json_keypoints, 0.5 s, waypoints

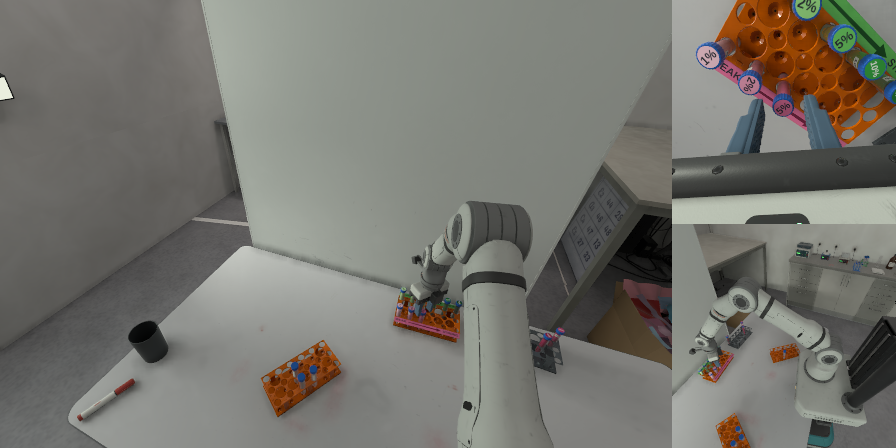R 660 -9 108, 1 0 -100, 56 -83 1, 36. Base. Camera 11 166 872, 81 14 -57, 18 -98 0
{"arm": {"points": [658.6, -8.6, 228.2, 643.9, 14.4, 108.0, 675.5, -32.1, 108.4]}, "base": [0.0, 0.0, 0.000]}

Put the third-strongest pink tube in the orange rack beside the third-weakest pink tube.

{"arm": {"points": [659.1, -88.6, 278.2, 644.2, -65.5, 158.0, 675.3, -112.4, 158.3]}}
